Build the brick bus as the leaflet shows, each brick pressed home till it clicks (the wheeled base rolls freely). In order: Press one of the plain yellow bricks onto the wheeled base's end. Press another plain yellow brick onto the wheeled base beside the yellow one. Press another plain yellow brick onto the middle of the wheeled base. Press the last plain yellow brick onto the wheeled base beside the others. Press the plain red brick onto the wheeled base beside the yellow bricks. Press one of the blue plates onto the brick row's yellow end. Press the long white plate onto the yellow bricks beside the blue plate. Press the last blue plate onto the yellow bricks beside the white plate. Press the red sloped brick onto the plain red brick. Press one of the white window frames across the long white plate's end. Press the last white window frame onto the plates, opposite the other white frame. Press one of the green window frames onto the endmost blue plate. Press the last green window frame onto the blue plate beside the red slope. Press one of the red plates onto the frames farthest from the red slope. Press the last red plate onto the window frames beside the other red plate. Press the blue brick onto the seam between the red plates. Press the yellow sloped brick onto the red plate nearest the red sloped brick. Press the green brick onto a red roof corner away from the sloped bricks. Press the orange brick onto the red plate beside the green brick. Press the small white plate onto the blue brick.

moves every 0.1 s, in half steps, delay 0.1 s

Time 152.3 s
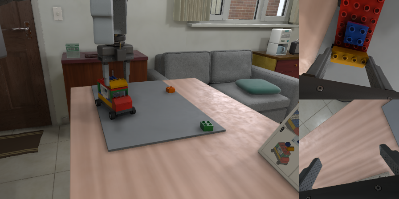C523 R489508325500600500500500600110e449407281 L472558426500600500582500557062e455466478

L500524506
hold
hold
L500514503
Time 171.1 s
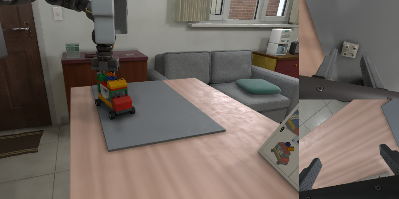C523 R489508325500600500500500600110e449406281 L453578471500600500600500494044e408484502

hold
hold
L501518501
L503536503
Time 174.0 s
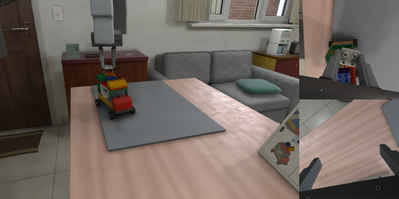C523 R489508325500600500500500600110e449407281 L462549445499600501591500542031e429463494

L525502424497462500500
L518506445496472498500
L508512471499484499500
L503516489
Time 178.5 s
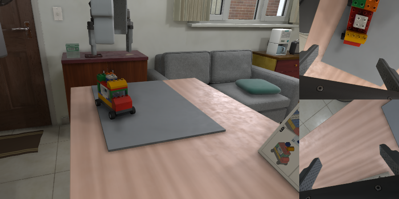C523 R489508325500600500500500600110e449406281 L470530421500600500582500557110e447443475

hold
hold
hold
hold
hold
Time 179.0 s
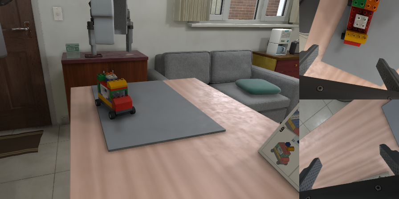C523 R489508325500600500500500600110e449406281 L470530421500600500582500557110e447443475

hold
hold
hold
hold
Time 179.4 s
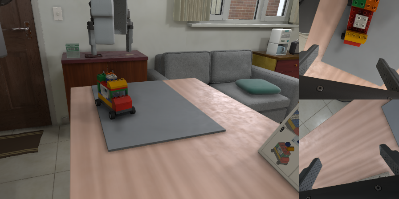C523 R489508325500600500500500600110e449406281 L470530421500600500582500557110e447443475

hold
hold
hold
hold
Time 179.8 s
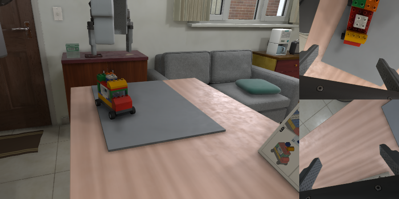C523 R489508325500600500500500600110e449406281 L470530421500600500582500557110e448443475

done
